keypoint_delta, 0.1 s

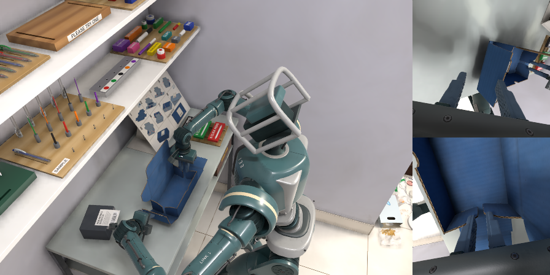R -116 1164 1036, -2 100 -1, -94 -1 35, 17. L -237 1132 724, 21 74 63, 27 -67 70, 50. Base. Camera 1984, -1 68 73, 100 1 0

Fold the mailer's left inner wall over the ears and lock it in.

R501511501508500499500501502 L514525519480488512481493516 B500500500
